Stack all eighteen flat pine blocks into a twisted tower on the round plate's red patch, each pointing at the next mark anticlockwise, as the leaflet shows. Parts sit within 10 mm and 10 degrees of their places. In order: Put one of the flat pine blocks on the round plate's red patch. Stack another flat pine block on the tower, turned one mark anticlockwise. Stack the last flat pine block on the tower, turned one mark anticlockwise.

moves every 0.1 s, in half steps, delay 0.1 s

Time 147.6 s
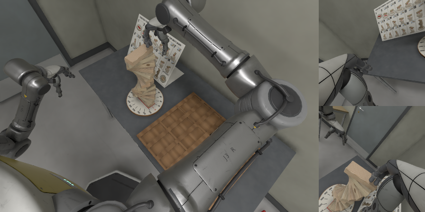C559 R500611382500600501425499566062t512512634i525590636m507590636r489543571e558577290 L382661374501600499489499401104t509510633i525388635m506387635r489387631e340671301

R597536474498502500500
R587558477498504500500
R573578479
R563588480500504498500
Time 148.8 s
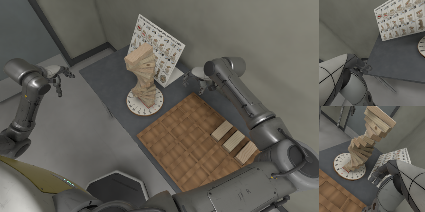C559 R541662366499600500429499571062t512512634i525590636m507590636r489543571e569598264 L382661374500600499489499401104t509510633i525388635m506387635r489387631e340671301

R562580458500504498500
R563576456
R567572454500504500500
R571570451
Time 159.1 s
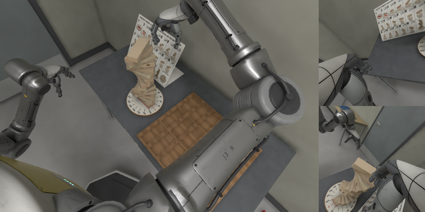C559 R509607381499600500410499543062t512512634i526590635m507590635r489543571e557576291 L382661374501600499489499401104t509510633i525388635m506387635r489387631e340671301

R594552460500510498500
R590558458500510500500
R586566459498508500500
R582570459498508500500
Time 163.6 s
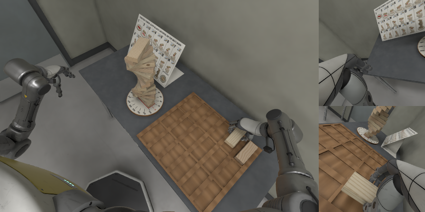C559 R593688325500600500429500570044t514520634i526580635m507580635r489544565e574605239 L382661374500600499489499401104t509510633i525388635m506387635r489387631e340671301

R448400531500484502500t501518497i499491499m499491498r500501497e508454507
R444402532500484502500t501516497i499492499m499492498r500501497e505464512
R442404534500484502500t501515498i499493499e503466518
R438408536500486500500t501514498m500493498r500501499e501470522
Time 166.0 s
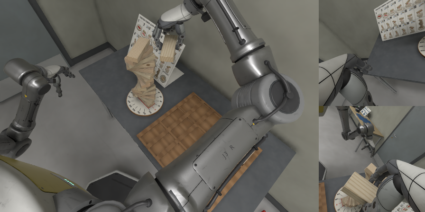C559 R501601379500600499401500513045t513519634i525580635m507580635r489546560e548573301 L382661374500600499489499401104t509510633i525388635m506387635r489387631e340671301

R398496540502486502500t501517497e426494565
R408506536502488502500t501517497
R426510527502490500500t501517497
R447510517502494500500t500518497
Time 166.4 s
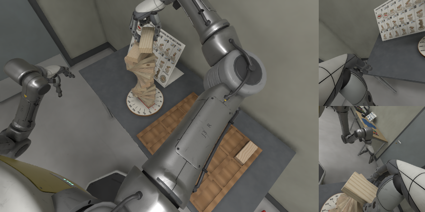C559 R481602388499600499400499503045t513519634i525580635m507580635r489546560e534572313 L382661375500600499489499401104t509510633i525388635m506387635r489387631e340671301

R468508508502496500500t500518497
R486504501t500517497
Rt500517497
Rt500517497
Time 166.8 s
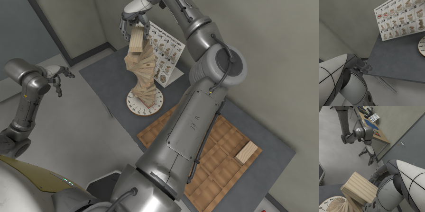C559 R474603390500600500400500500045t513519634i525580635m507580635r489546560e531573315 L382661374501600499489499401104t509510633i525388635m506387635r489387631e340671301

Rt500517497
R502500496t500518497m500491497
R502512496t500518497
R502524496t500518497
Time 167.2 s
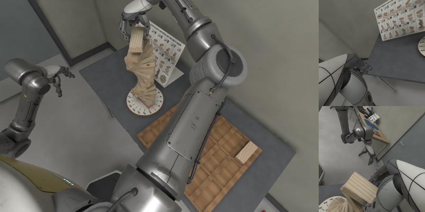C559 R474604390500600500400500500045t513519634i525580635m507580635r489546560e531574315 L382661374501600499489499401104t509510633i525388635m506387635r489387631e340671301

R502526496t500518497
R502522496t500512498i500495499m500494498
R500512496t500503500i500499500m500499500
R500506496t500499500i500501500m500501500
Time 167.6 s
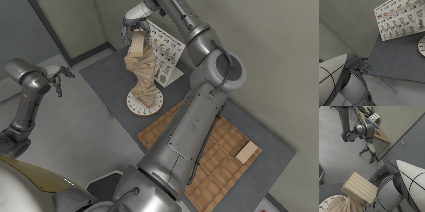C559 R475609390500600500400500500046t513518634i526580635m507581635r489546560e532577314 L382661374501600499489499401104t509510633i525388635m506387635r489387631e340671301

hold
Rt500499500i500501500m500501500
Ri500501500m500501500
Rt500497500i500504500m500503500
Rt499494500i500507500m500507500r500498504
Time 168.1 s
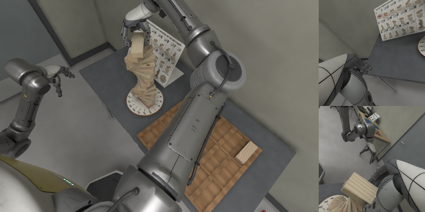C559 R475610390500600500400500500051t513516634i526583635m507583635r489546560e532577314 L382661374501600499489499401104t509510633i525388635m506387635r489387631e340671301

Rt499495500i500507500m500507500r500497507
Rr500497507
R500494498r500499506
R500474496t500500499r500500504
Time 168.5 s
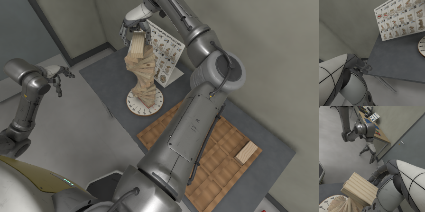C559 R475609390500600500400500500062t512511634i526590635m507590635r489543568e532577314 L382661374501600499489499401104t509510633i525388635m506387635r489387631e340671301

R512454493500502500500t500501500r500501503
R545442489500506500500e515462489
R579444481500510500500r500500501
R603460474500512500500
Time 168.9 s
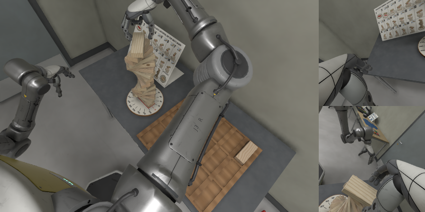C559 R483599388500600500400500504062t512512634i526590635m507590635r489544571e536571311 L382661375501600499489499401104t509510633i525388635m506387635r489387631e340671301

R608482469500514500500
R608504465498514500500
R604520461498514500500e559514446
R600532460500514500500e559516442
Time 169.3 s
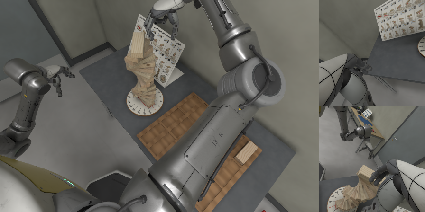C559 R505599382500600500401500514062t512512634i526590635m507590635r489543571e549572300 L382661374501600499489499401104t509510633i525388635m506387635r489387631e340671301

R596540458500514500500
R592548458500514500500
R589554456498514500500
R585558457498512500500
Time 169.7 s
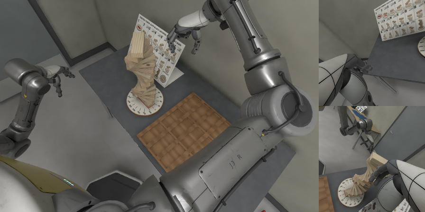C559 R525609373499600500403499524062t512512634i526590635m507590635r489543571e560578286 L382661374501600499489499401104t509510633i525388635m506387635r489387631e340671301

R581560457500512500500
R579564455500514498500e532522442
R577566455500514498500
R575566453500514500500
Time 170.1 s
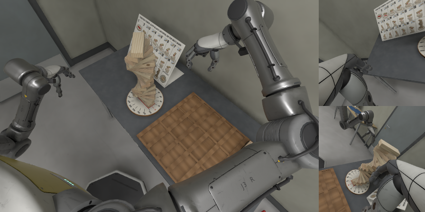C559 R542623364500600500406500533062t512512634i526590635m507590635r489543571e568583273 L382661374500600499489499401104t509510633i525388635m506387635r489387631e340672301

R573568453500514500500
R573570453500514500500
R571572453500514500500
R569572452500514500500e513518451
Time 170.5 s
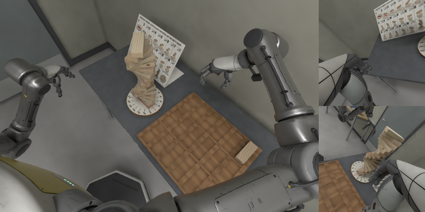C559 R558638354499600500410499543062t512512634i526590635m507590635r489543571e572589260 L382661374501600499489499401104t509510633i525388635m506387635r489387631e340671301

R567572450500514498500
R567572450500514498500
R565572450500514500500
R565574450500514500500
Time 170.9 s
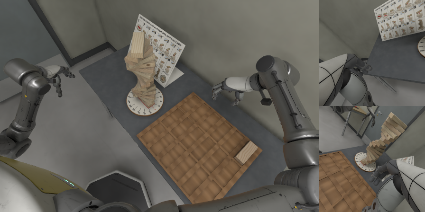C559 R572654344499600500415499552062t512512634i526590635m507590635r489543571e574593250 L382661374500600499489499401104t509510633i525388635m506387635r489387631e340671301

R563572448500514498500
R561572446500514498500
R561572444500514498500
R561574444500514500500e497526480
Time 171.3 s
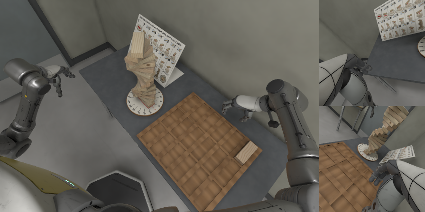C559 R586669333499600500420499561062t512512634i526590635m507590635r489543571e574599243 L382661374500600499489499401104t509510633i525388635m506387635r489387631e340671301

R559574444500514500500e497526488
R559572444500514498500
R556572440500514498500
R556570438500514498500
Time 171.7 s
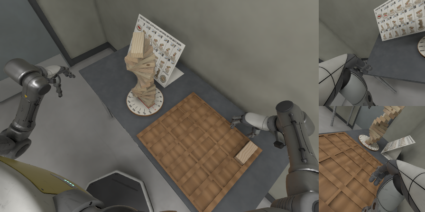C559 R599685321499600500427499568062t512512634i526590635m507590635r489543571e574605239 L382661374500600499489499401104t509510633i525388635m506387635r489387631e340671301

R554568439500514498500
R549562445500512498500
R539552451500510498500
R526536464500506498500
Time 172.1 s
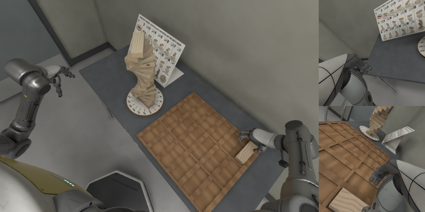C559 R609699309499600500433499575062t512512634i526590635m507590635r489543571e571612239 L382661374500600499489499401104t509510633i525388635m506387635r489387631e340671301

R517520477498504498500
R505506490
hold
R498496498
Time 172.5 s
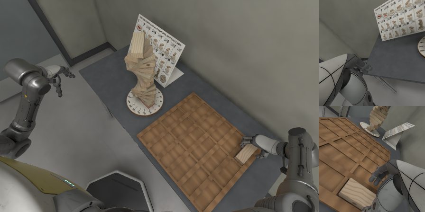C559 R612702306499600500435500576062t512512634i526590635m507590635r489543571e571614240 L382661374500600499489499401104t509510633i525388635m506387635r489387631e340671301

hold
R498502498
R498514500
R498528500t500502500i500497500m500497500
